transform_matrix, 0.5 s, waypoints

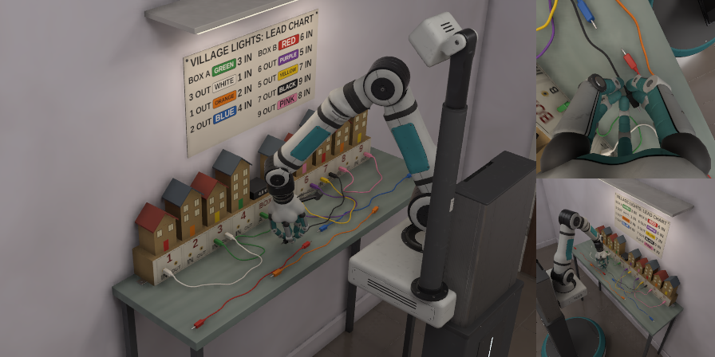R 447 102 914, 1 -29 -96, -2 96 -29, 21, tips 0 -18 147, 14 -5 146, 12 15 148, -13 13 148, -14 -5 146. Base. Camera -800 1597 2229, 58 -64 -50, -74 -67 1
matrix: -1.000 -0.023 0.007 0.447 -0.024 0.957 -0.288 0.102 0.000 -0.288 -0.958 0.914; gripper: 0.021; thumb: 0.000 -0.018 0.147; index: 0.014 -0.005 0.146; middle: 0.012 0.015 0.148; ring: -0.013 0.013 0.148; little: -0.014 -0.005 0.146
base: 0.000 0.000 0.000

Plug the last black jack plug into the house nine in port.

matrix: -1.000 -0.021 0.010 0.447 -0.023 0.958 -0.286 0.102 -0.003 -0.286 -0.958 0.913; gripper: 0.006; thumb: 0.000 -0.017 0.147; index: 0.016 -0.005 0.147; middle: 0.006 0.014 0.147; ring: -0.006 0.015 0.147; little: -0.015 -0.005 0.146
